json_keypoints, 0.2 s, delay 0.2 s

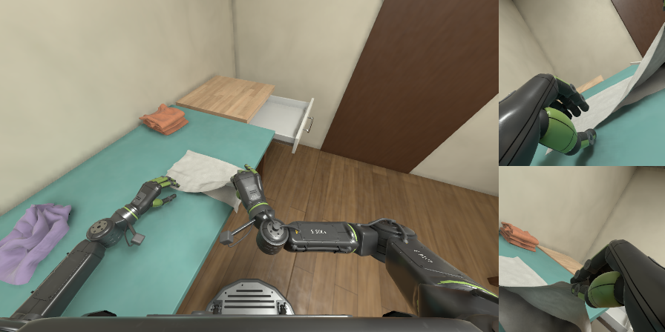R 431 48 918, 68 35 -65, 63 17 76, 0, tips 16 43 124, 23 52 126, 3 49 126, -12 47 122, -28 90 109. L 451 286 831, 61 -42 -67, -63 25 -73, 27, tips 15 -26 124, 21 -68 125, 4 -68 125, -12 -68 122, -28 -70 109. Base. Head 0 48. Camera 100 2 1362, 67 0 -74, 0 -100 0
{"right": {"points": [349.9, 6.7, 995.6, 425.2, 46.4, 910.5, 437.8, 49.8, 925.6], "thumb": [16.1, 42.9, 124.3], "index": [22.6, 52.3, 126.3], "middle": [2.8, 48.6, 125.9], "ring": [-12.1, 47.2, 121.5], "little": [-27.9, 90.2, 108.9]}, "left": {"points": [378.2, 336.8, 911.4, 436.5, 292.4, 813.5, 466.2, 280.4, 847.9], "thumb": [15.2, -25.6, 124.4], "index": [21.2, -67.7, 125.4], "middle": [4.1, -67.7, 125.1], "ring": [-12.2, -68.3, 121.7], "little": [-27.9, -70.2, 109.4]}, "base": [0.0, 0.0, 0.000], "head": [0.001, 0.837]}

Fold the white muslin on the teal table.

{"right": {"points": [353.0, 7.1, 1000.3, 426.4, 46.6, 913.4, 439.7, 50.1, 928.7], "thumb": [16.8, 60.4, 117.1], "index": [20.1, 39.6, 121.2], "middle": [4.5, 43.3, 122.6], "ring": [-12.1, 47.5, 121.5], "little": [-27.6, 89.9, 109.0]}, "left": {"points": [377.5, 333.7, 911.1, 435.6, 289.2, 813.1, 465.6, 277.1, 847.8], "thumb": [15.4, -24.9, 124.1], "index": [21.2, -67.6, 125.4], "middle": [3.9, -68.3, 125.7], "ring": [-12.0, -68.3, 121.4], "little": [-27.9, -70.3, 109.4]}, "base": [0.0, 0.2, 0.000]}
